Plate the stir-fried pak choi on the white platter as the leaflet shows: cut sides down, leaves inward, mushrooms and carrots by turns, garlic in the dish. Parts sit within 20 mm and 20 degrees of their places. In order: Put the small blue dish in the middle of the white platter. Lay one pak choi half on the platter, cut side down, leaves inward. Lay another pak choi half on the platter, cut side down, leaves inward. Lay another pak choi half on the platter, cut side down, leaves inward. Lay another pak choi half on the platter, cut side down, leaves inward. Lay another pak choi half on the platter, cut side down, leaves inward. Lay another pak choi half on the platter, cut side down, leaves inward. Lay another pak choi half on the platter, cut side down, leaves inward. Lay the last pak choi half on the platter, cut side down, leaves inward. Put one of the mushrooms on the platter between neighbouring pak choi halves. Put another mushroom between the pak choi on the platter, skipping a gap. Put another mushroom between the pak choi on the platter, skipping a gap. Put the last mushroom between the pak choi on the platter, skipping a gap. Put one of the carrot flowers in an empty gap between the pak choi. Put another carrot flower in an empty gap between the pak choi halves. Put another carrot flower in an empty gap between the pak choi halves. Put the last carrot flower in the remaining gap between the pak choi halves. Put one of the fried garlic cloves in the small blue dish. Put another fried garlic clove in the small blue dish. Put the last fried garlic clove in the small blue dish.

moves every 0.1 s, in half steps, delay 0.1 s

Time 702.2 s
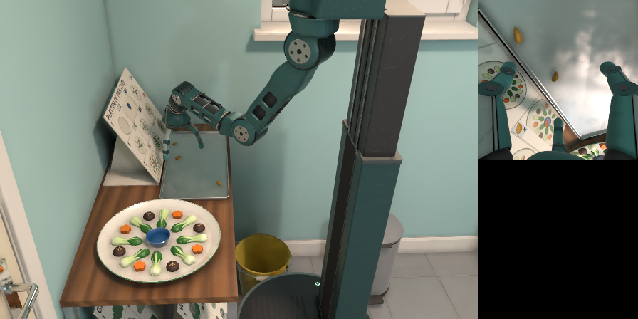C533 R446722615500600500555500416148t500417653i572541653m428541653e509676563

R500498500t500503501i498499500m502499500
R498482501500496500500t500516500i493496500m507496500
R498462504500492500500t500513500i489494500m511494500
R496450505501492502500t500509499i490494500m510494500
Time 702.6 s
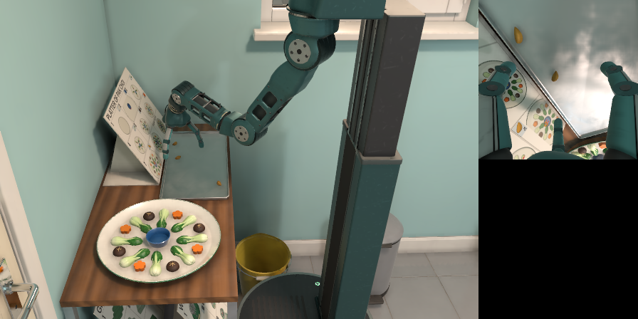C533 R446721615500600500556500417144t500421653i570540653m430540653e508676563

R496450505500492500500t500505500i490494500m510494500
R498466504500494500500t500504500i490494500m510494500
Rt500505500i490494500m510494500
Rt500506500i490494500m510494500
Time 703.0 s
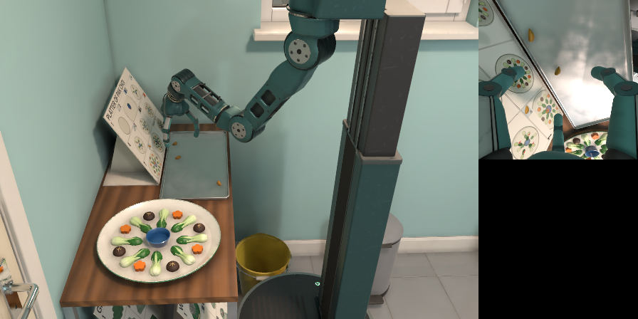C533 R445711617500600500561501420116t500432653i557533653m443533653e507674565

Rt500507500i490494500m510494500
Rt500508500i490494500m510494500
R500502500t500508499i490494498m510494498
R500512500t500509500i490494494m510494494e500514500
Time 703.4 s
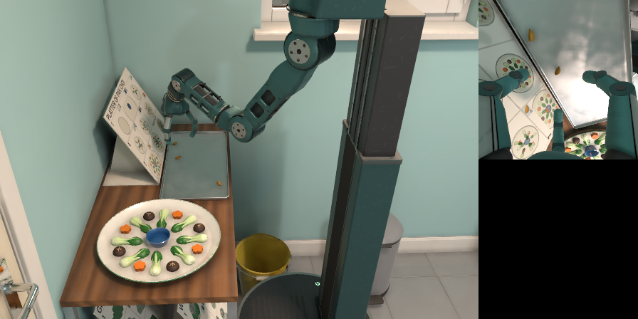C533 R445711616500600500561500420092t500440653i545526653m455526653e507674565

R502530499t500509500i490494489m510494489e500532500
R502542499t500509500i489494486m511494486e500542500
R500544500t500512494i490494490m510494490e500542500
R498538501t500512490i490494494m510495494e498540501
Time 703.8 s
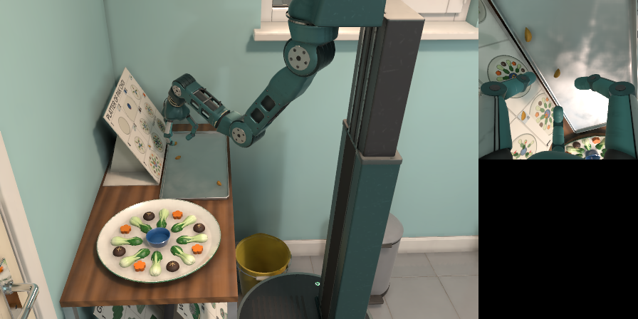C533 R445717616500600500561500420063t500451653i531518642m469518642e507680565

R500524500t500511487i491495498m509495498e498526501
Rt500512489i495497499m505497499
Rt500510493i496497500m504497500
Rt500508497
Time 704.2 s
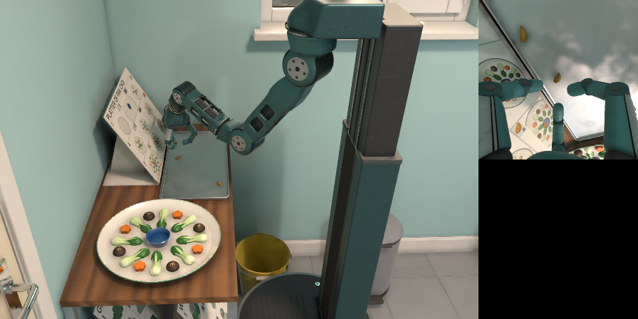C533 R445723617500600500561500420037t500467639i520512636m480512636e507685565

Rt500505499m502499500
R499500498t500505500
Rt500505500
R500500500t500503500i498499499m502499499
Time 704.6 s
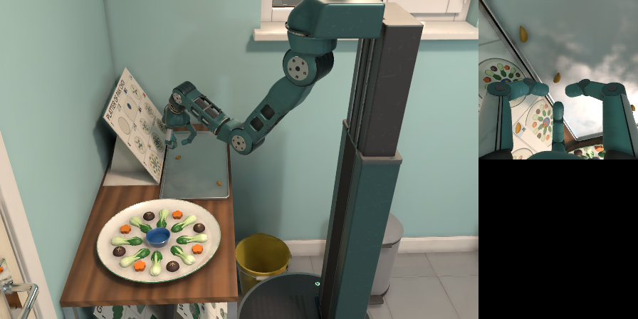C533 R445723616500600500561500420028t500476636i518511637m482511636e507685565

Rt500502500i499500500m501500500
Rt500501499i496498498m503498498
Rt500501500i501500500m500500501
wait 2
R500534500
